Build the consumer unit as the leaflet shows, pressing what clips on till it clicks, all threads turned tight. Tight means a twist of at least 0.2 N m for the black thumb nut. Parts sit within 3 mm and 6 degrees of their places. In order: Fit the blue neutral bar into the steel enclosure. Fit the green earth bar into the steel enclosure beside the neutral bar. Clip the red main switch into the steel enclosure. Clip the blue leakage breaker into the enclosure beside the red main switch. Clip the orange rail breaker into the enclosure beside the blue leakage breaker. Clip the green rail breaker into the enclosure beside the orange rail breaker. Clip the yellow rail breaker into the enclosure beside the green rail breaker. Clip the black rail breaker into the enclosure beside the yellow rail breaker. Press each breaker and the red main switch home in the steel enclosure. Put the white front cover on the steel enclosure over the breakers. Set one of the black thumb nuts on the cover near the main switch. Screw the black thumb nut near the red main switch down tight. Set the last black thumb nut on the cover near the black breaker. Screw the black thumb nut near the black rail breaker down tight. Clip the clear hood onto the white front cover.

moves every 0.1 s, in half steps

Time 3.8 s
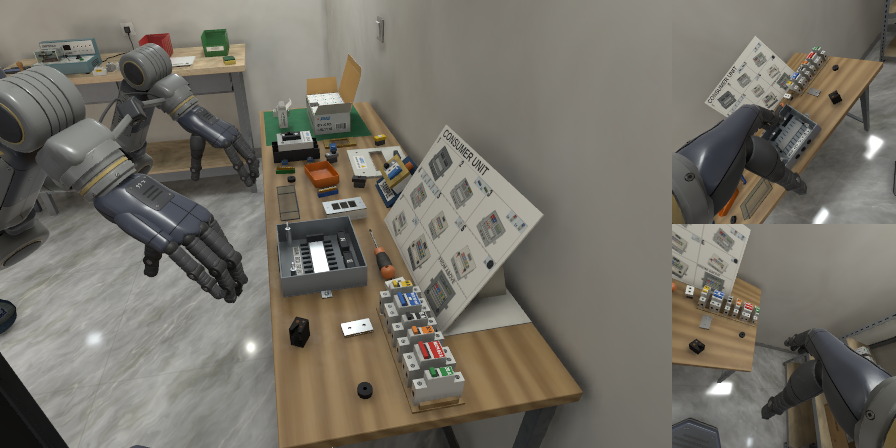C534 R454583349500600500598500478096t515488623i521606624m504606625r487607622l472604602e376583375 L440597438500600500402500522096t515512623i521394624m504394625r487393622l472396602e374603474

R496500498 L496498498
R498498499
R502496496501500498500
R505492494502498496500
R511488492501498494500e513506496
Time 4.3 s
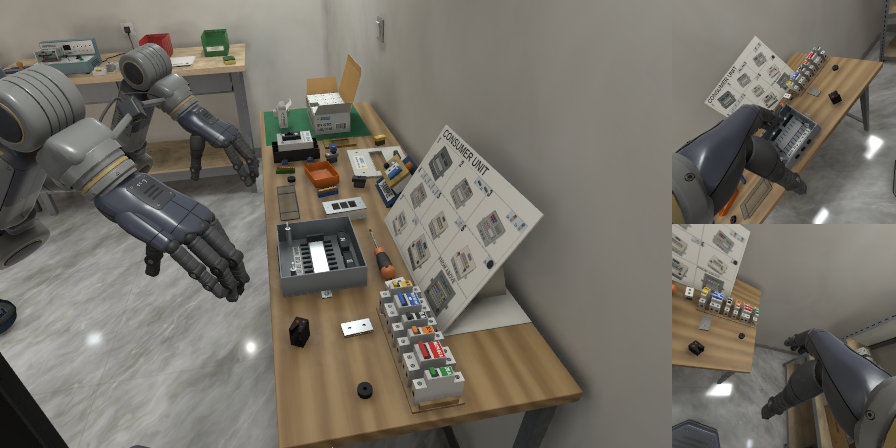C534 R455583349501600500598499479096t515488623i521606624m504606625r487607622l472604602e376583375 L440597438500600500402500522096t515512623i521394624m504394625r487393622l472396602e374603474

R516484490500498491500e522512491
R520480487501496489500e529512488
R525476486500494487500e535512484
R529472483501494485500e541512480
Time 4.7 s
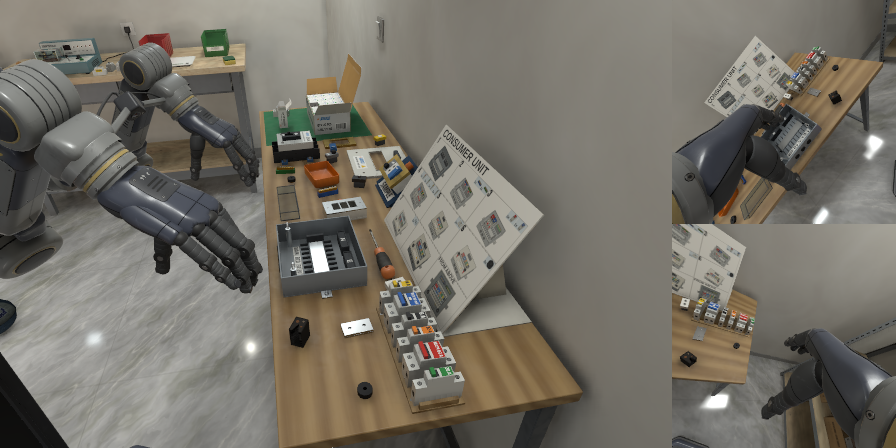C534 R460579347509600501598491482096t515488623i521606624m504606625r487607622l472604602e382585373 L440597438500600500402500522096t515512623i521394624m504394625r487393622l472396602e374603474

R530468479499494484500e542514479
R533464479496492482500e547514472
R536462478495490479500e550520467
R536460473495488479500e555518461
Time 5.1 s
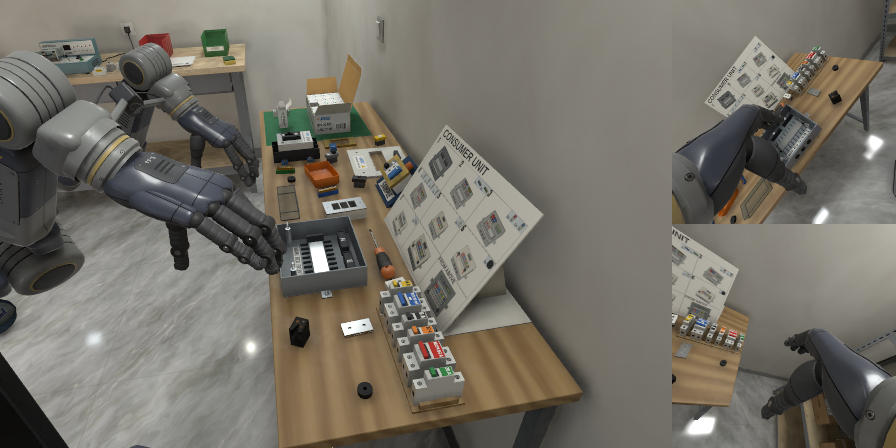C534 R467572343520598499597480487096t515488623i521606624m504606625r487607622l472604602e393588367 L440597438500600500402500522096t515512623i521394624m504394625r487393622l472396602e374603474

R537460471492488480500e555520456
R534460472488486479500e557520448
R533464474486484479500e556524441
R531468473481482479500e556522432
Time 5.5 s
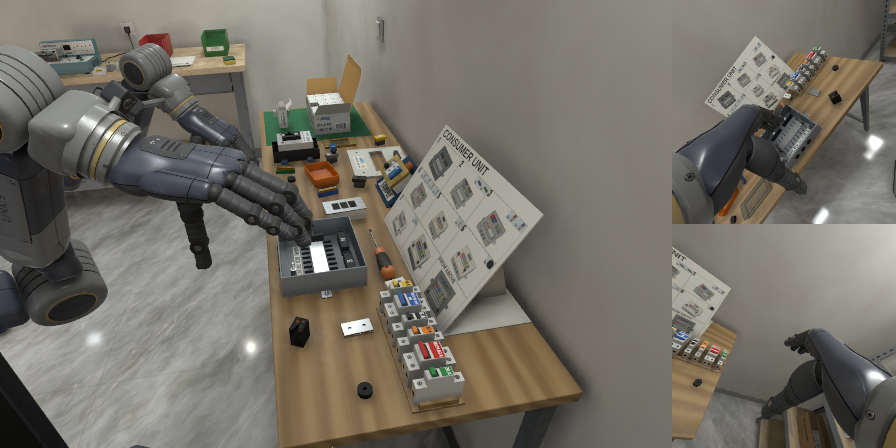C534 R478562337537593493593463501096t515488623i521606624m504606625r487607622l472604602e406593355 L440597438500600500402500522096t515512623i521394624m504394625r487393622l472396602e374603474

R531472473478480482500e552524428
R530480472477478484500e549524420
R527490473475476487500e544524412
R522502473473476491500e538524407
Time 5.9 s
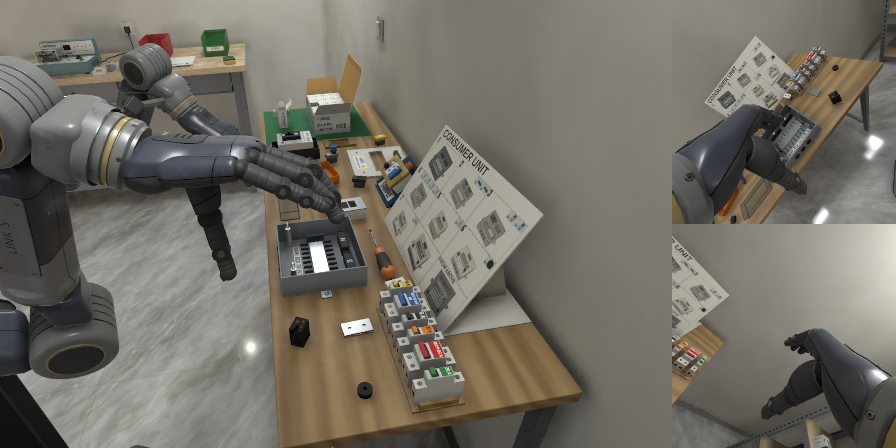C534 R485558331549585484586455524096t515488623i521606624m504606625r487607622l472604602e417598338 L440597438500600500402500522096t515512623i521394624m504394625r487393622l472396602e374603474

R521512472473476496500e531524403
R518524469471476499500e524524398
R515532465472476502500e515522394
R513538457476476504500e506520394
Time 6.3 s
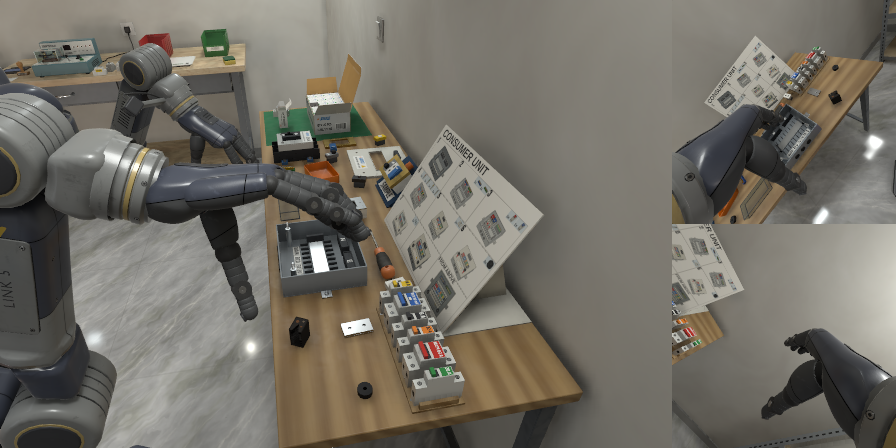C534 R490562325554581475580461546096t515488623i521606624m504606625r487607622l472604602e422603315 L440597438500600500402500522096t515512623i521394624m504394625r487393622l472396602e374603474

R506540447479480505500e497518394
R501540440482484504500e489516392
R496540436484486505500e480514392
R494542432488488505500e471512396
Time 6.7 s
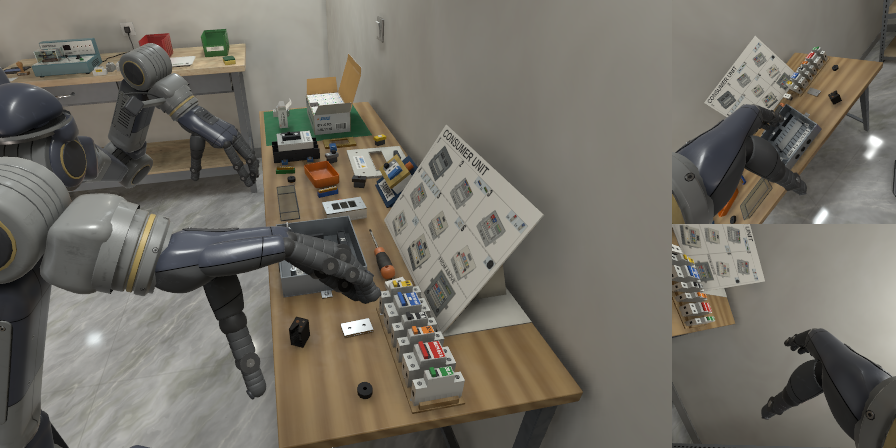C534 R491572311554578469573474563096t515488623i521606624m504606625r487607622l472604602e420606292 L440597438500600500402500522096t515512623i521394624m504394625r487393622l472396602e374604474

R488544429492488507500e463512401
R480546428494490508500e455510406
R473546424497494510500e449508410
R467546423500498513500e444504416
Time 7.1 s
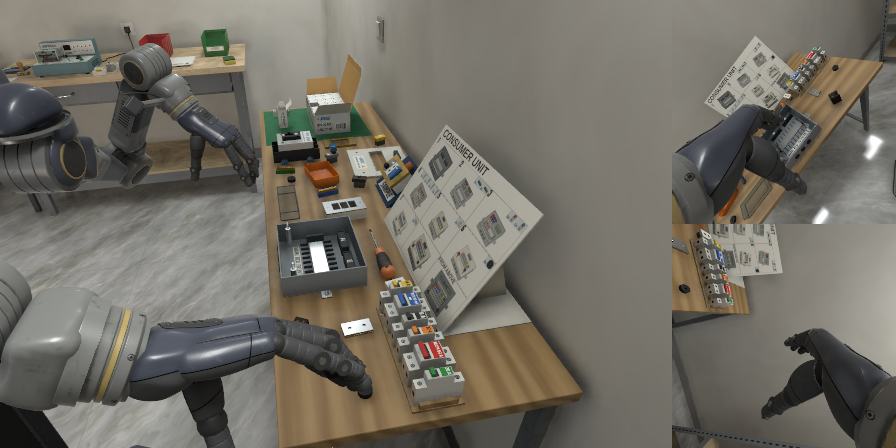C534 R488582296552580469570482569096t515488623i521606624m504606625r487607622l472604602e410609270 L440597438500600500402500522096t515512623i521394624m504394625r487393622l472396602e374604474

R460544419504502515500e439502420
R453540416508506515500e434500427
R446536415511510514500e430498434
R441530417511514514500e429494440 L498498499
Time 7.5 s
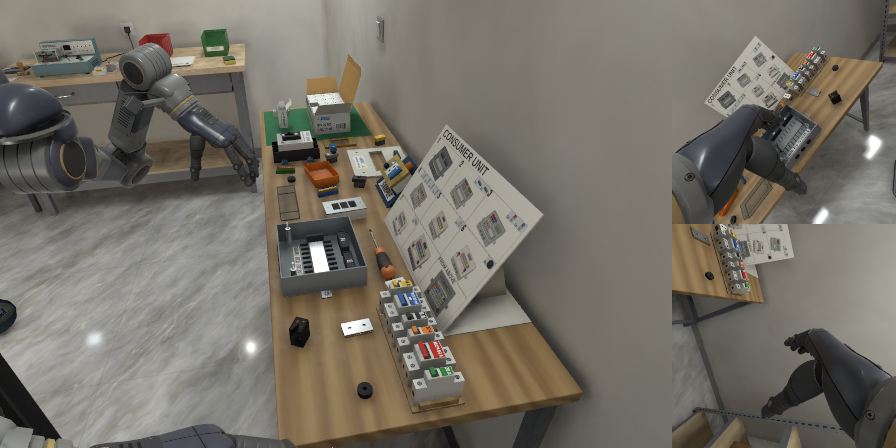C534 R478592278541586471574487566096t515488623i521606624m504606625r487607622l472604602e395609254 L440597438500600500402500522096t515512623i521394624m504394625r487393622l472396602e374603474

R437526417512516517500e428492446
R432524421514518516500e427490454
R430522429514520516500e426492461
R429520436514520516500e429492467
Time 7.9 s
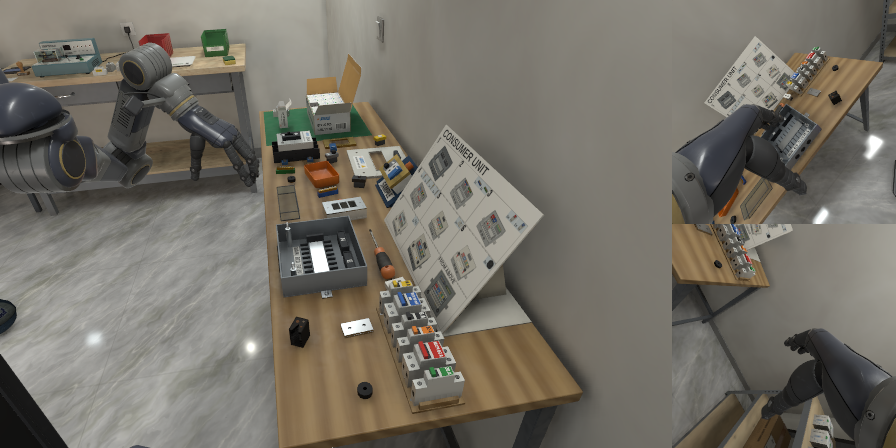C534 R463598261527593476584490554096t515488623i521606624m504606625r487607622l472604602e379608244 L440597438500600500402500522096t515512623i521394624m504394625r487393622l472396602e374603474

R430518443513518513500e428492473
R431518450513518513500e429494480
R433518455513516513500e434492485
R435516461514516512500e437494488
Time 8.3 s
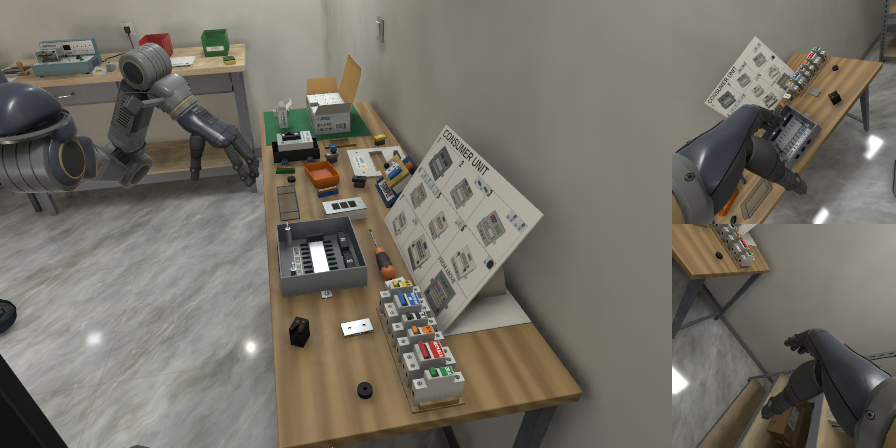C534 R448602250514597483591494541096t515488623i521606624m504606625r487607622l472604602e363607239 L440597438500600500402500522096t515512623i521394624m504394625r487393622l472396602e374603474

R437514469513516511500e441494493
R443512476511514510500e446494495
R448510478512512508500e449496499
R451510482512510508500e455494500
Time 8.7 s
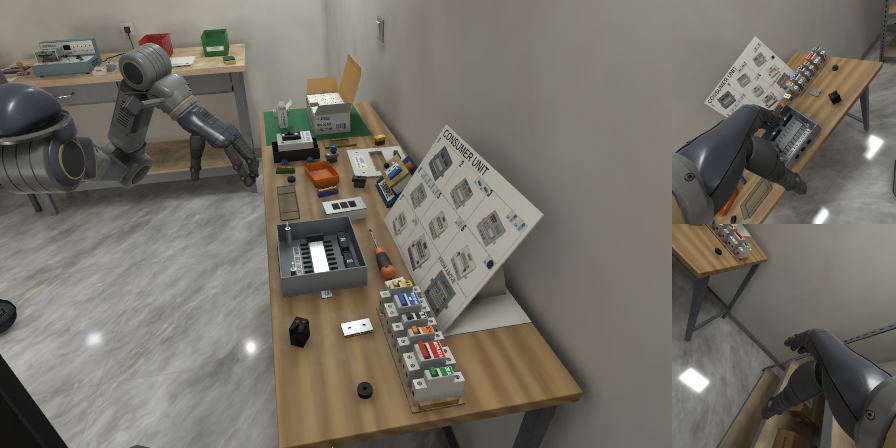C534 R435606244506599491595497531096t515488623i521606624m504606625r487607622l472604602e350606238 L440597438500600500402500522096t515512623i521394624m504394625r487393622l472396602e374603474

R458508486510510507500e462494501
R463506488508510506500e468494502
R469504491507508504500e471496504
R473504496505506503500e478498504
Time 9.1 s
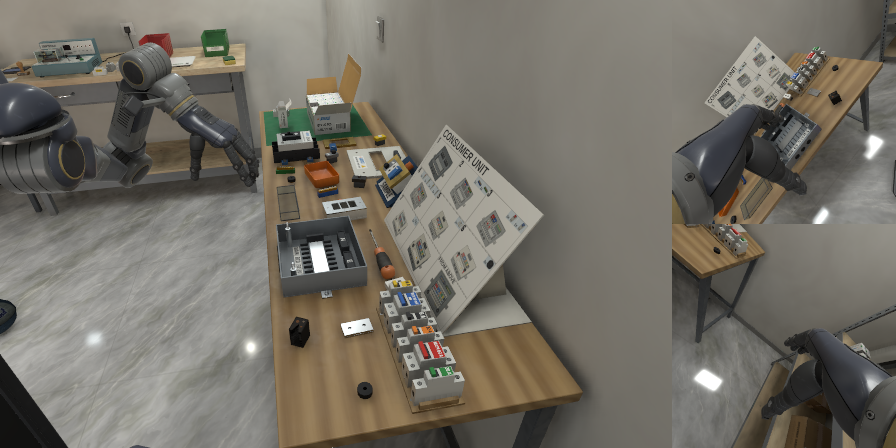C534 R427607241501600498597499524096t515488623i521606624m504606625r487607622l472604602e343605239 L440597438500600500402500522096t515512623i521394624m504394625r487393622l472396602e374603474

R481502497504504502500e485498504
R487502498504502502500e493498501
R492500498e496498500
hold
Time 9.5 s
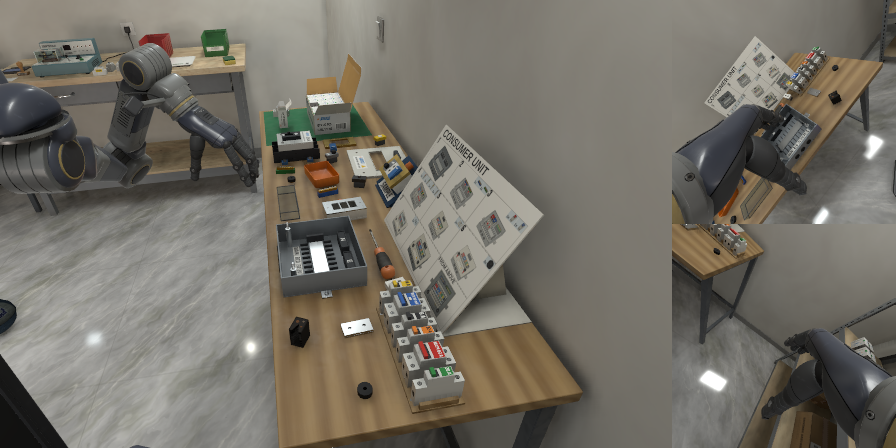C534 R424608241500600500598500522096t515488623i521606624m504606625r487607622l472604602e340605239 L440597438500600500402500522096t515512623i521394624m504394625r487393622l472396602e374603474

hold
hold
hold
hold
R496498503
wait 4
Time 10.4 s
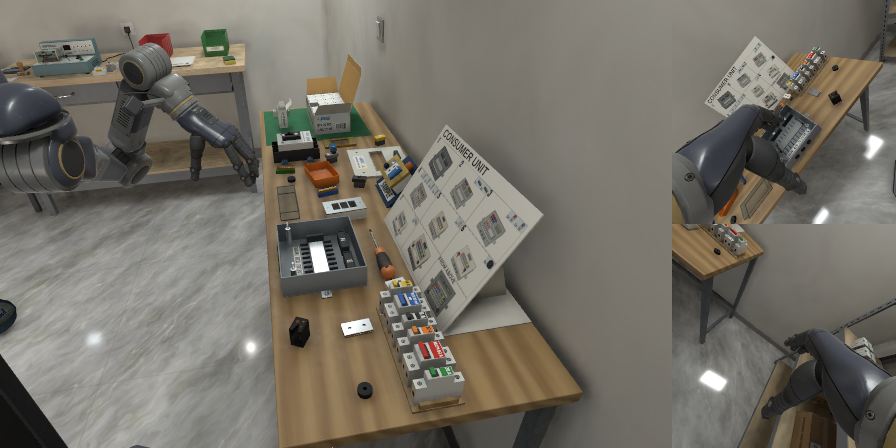C534 R424608241500600500598500522096t515488623i521606624m504606625r487607622l472604602e340605239 L440597438500600500402500522096t515512623i521394624m504394625r487393622l472396602e374603474

Li499500500m500513500r500505501
Li496500500m500539491r500528499l501515506
Li495500500m501556468r501560477l505546502
Li496500500m502544454r502557452l507562477
